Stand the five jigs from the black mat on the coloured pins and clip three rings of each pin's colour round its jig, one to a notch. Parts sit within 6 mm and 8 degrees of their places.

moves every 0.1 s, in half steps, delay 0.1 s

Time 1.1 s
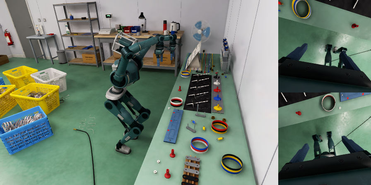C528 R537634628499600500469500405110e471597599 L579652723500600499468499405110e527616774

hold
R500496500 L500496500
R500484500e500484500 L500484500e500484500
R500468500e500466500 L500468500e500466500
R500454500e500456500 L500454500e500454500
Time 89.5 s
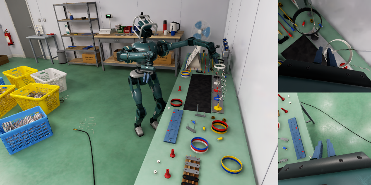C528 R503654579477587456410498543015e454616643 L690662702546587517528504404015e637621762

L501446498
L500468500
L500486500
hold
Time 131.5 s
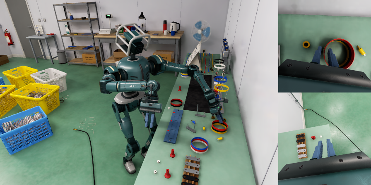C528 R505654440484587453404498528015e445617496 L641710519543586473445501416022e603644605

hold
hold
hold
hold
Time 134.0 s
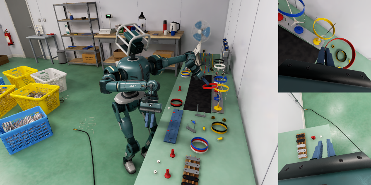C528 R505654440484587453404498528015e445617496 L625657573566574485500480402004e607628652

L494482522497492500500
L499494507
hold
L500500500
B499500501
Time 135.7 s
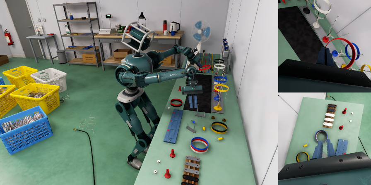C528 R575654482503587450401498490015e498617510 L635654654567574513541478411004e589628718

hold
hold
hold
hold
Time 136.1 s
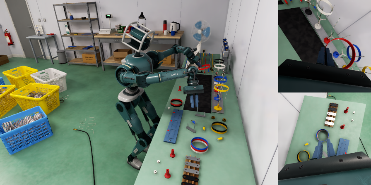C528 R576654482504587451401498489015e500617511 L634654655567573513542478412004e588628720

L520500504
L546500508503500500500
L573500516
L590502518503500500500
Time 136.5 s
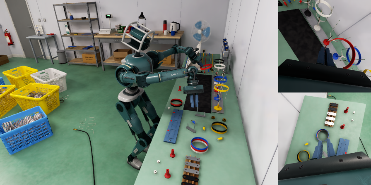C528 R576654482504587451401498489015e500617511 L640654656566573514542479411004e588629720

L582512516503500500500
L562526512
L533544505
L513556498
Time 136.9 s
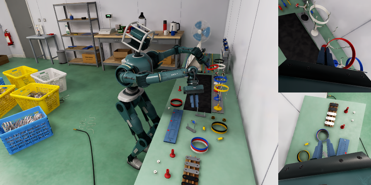C528 R576654482504587451401498489015e500617511 L656657659566573516542481411004e589629718

L500548484
L502532473
L515514471
L530506475e519490469
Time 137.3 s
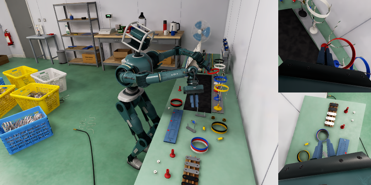C528 R576654482504587451401498489015e500617511 L657666656566573516542481411004e591632716

R500500500 L543500482
L550498488
L551498494
L549498498
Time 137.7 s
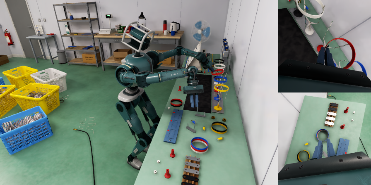C528 R576654482504587450401498489015e500617511 L666666652566573516542481411004e594630710

L542498510
L534498519
L534498519
L536498508500500500500
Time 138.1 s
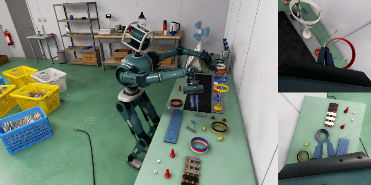C528 R576654482504587450401498489015e500617511 L674666655566573516542481411004e596630708

L534500498503500505500
L528500495506500511500
L517498496510500522500
L510498498513500527500
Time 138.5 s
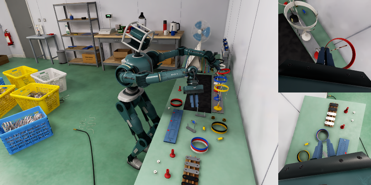C528 R576654482504587450401498489015e500617511 L680666655563576517543485411004e598630703

L503500500513502530500e518478446
L496500505513504527500
L491500513508508518500
L486500522505512507500
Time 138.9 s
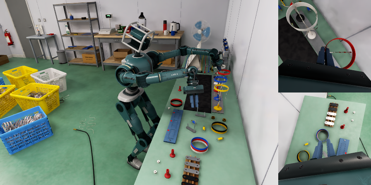C528 R576654482504587451401498489015e500617511 L680665656545586525542504409004e601626693

L482500527502514501500
L483502525500514500500
L488506519499512502500
L494508513499510502500
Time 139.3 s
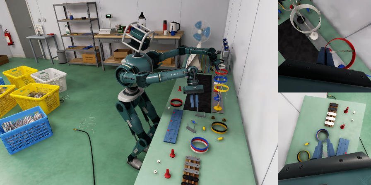C528 R576654482504587451401498489015e500617511 L677666661546586521533505406004e599627700

L499510507500508500500
L500510503500506500500
hold
hold
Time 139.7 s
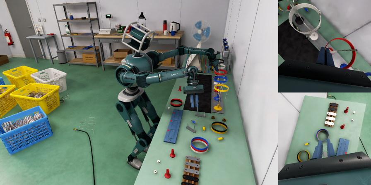C528 R576654482504587451401498489015e500617511 L677668662547586518528505404004e598628704

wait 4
L501500498
hold
hold
hold
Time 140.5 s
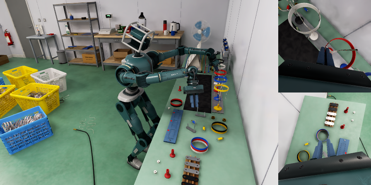C528 R576654482504587451401498489015e500617511 L677668662547587518528505404004e598628703

L500500500500500500511
hold
hold
hold
L500492500
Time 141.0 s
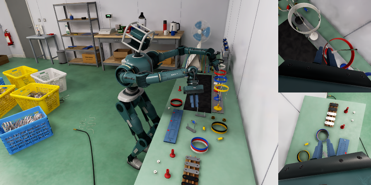C528 R576654482504587451401498489015e500617511 L677668662547587518528505404015e598628703

L500478500
L500456500
L500436500
L500432500
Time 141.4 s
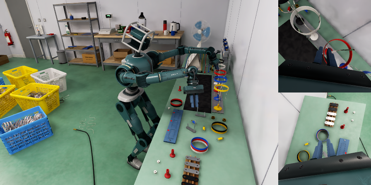C528 R576654482504587450401498489015e500617511 L677663662547587518528505404015e598627703

L500446500
L500468500
L500486500
hold
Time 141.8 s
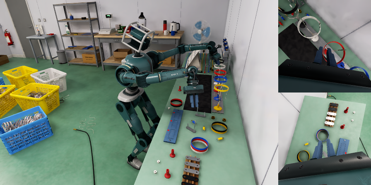C528 R576654482504587450401498489015e500617511 L677652662547587518528505404015e598623701

hold
hold
R498520490500494500507
R496544478500488500500
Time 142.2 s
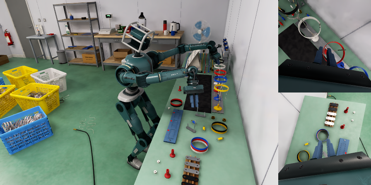C528 R576654482504587450401498489015e500617511 L677652662547587518528505404015e598623701

R493574462500480500500
R491592452501472498500
R491602450501470498500e457546473
R491602450500470497500e460540478
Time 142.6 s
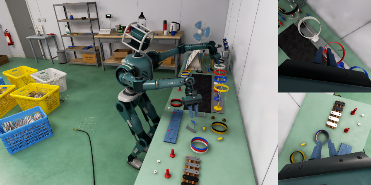C528 R575670474512587452404498473022e495624507 L677652662547587518528505404015e598623701

R491600450500470497500
R490598451501470498500
R492578461501476498500
R494556473498482499500
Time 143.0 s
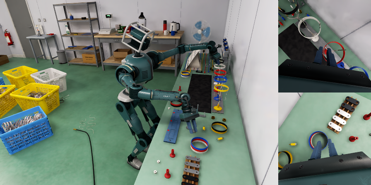C528 R573691464523587456412500453022e488633503 L677652662547587518528505404015e598623701

R496528486
hold
R501500498
hold
R502502501
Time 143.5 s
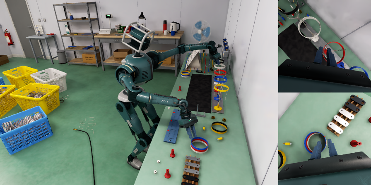C528 R572696461526586457414500449022e486637502 L677652662547587518528505404015e598623701

hold
hold
hold
R501512498
R502528494
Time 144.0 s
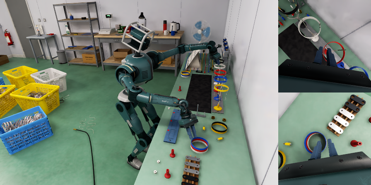C528 R572696461526586457414500449022e486637502 L677652662547587518528505404015e598623701

R504544493
R505552491
R505550491
R505542491
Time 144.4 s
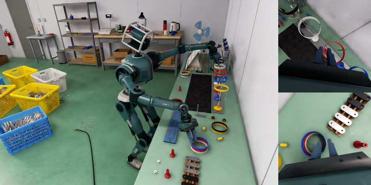C528 R573704460526586457414500449022e488641503 L677652662547587518528505404015e598623701

R504532493e510510506
R502522494e509502505
Re503500503
hold
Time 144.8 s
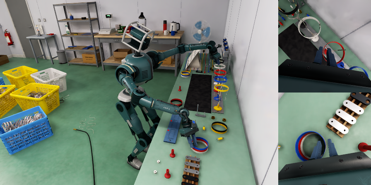C528 R574711458526586457414500449022e491644504 L677651662547587518528505404015e598623701

R500500500
R500500500500498500478
hold
hold
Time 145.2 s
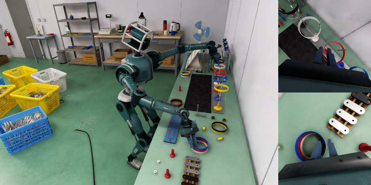C528 R574712458526586457415500448022e491644504 L677652662547587518528505404015e598623701

hold
hold
hold
hold
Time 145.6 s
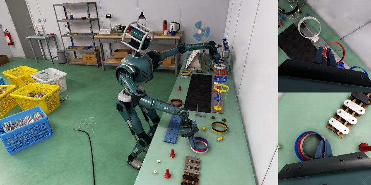C528 R574712458526586457415500448004e491644504 L677652662547587518528505404015e598623701

hold
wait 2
R500486500 L490502484498506496540
R502470504 L478506465497514492540
R507448517 L461510442492522488540
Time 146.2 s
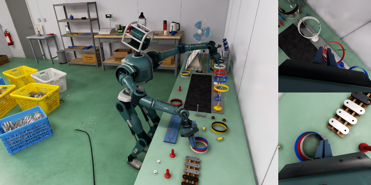C528 R574711458526586457415500448004e491644504 L676652661548586517527504404015e598623702

R512434535 L451512425489528485540e486510531
R521428555 L446512416487530481540e488508526
R525428572 L443512413487530481540
R528430583e516462506 L445512414487530481540
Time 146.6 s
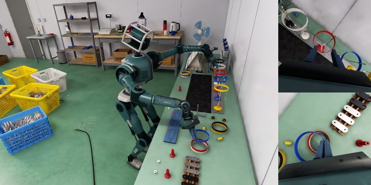C528 R576698465526586457415500448004e490638503 L667654646559581502509496400050e595625707

R531428586e520458510 L443512413487532481540
R531430586e528460514 L442512414489532482540
R531430586 L442512414489532482533
R530428587 L440512413487532481500
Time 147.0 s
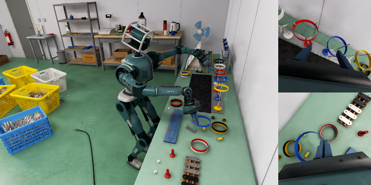C528 R583684483526586457415500448004e494631505 L655656628568571482486488402086e595628709

R530430587 L442512414486530482500
R531428586 L440512413486530482500
R531430586499500502500e545458534 L440512413487532481500e508508478
R531430586e545456540 L439510415487532481500
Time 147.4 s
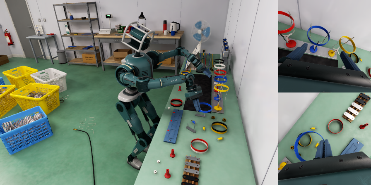C528 R589669501526586457415500448004e501624510 L643659610571559461463483409110e597631706

R530430585e545460542 L438508416487532481500
R524444569e536470537 L438510416489530482500
R517460550 L438512416487530481500
R510480525 L436510415487532481500
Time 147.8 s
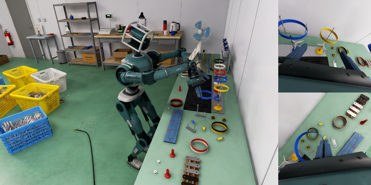C528 R595655518526586456415499448004e510615518 L631661593567545441441483421110e600633700

R503492508 L438510416487532481500
L438510416489530479500e515524449
L437510418489530479500
L437508418487530481500
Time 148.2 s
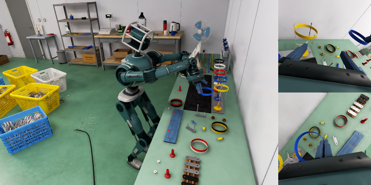C528 R596652521526586457415499448003e512614520 L618663575557530424423487438110e603639689

L435510419487532481500
L434510418487532481500e502536440
L438508422489530482500e499532443
L449508437491524486500e497530455
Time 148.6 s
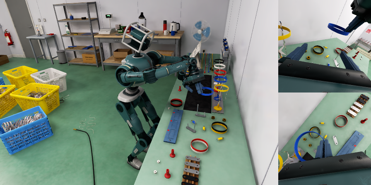C528 R596652521526586457415499448003e512614520 L604665557541516410410494457110e604646677

L462508456494518489500e496524468
L480502477
hold
L500500500500500500500
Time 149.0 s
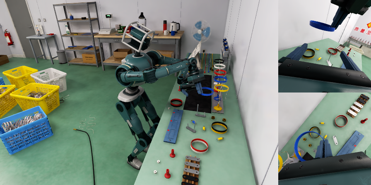C528 R596652521526586457415499448003e512614520 L596666547530509405405500470110e603651669

hold
hold
B500502507
B500506521
B499510537
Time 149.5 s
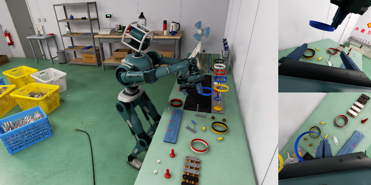C528 R598652522526586457415499447003e513614520 L597666549531509405405500469110e603651670

B499515550
B499518561
B498520570
B498521575
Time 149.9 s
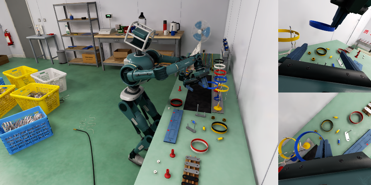C528 R616652546532586461424499435003e530614530 L611666572545509411411500454110e600651690

L499500502 B498522576
B498521574
B498519567
B498517559
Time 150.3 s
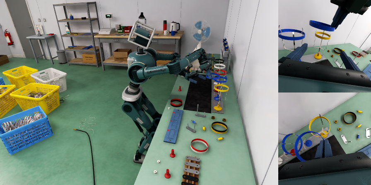C528 R635652585540586469440499420003e555614550 L625666610563509423423500436110e588651722

B499514548
B499510535
B500506520
hold
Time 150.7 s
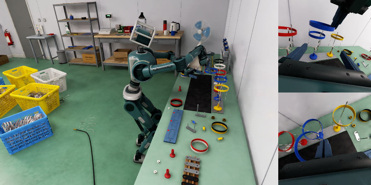C528 R642652610543586474451499413003e569614567 L629666633573509432432500427110e576651742

hold
hold
hold
hold
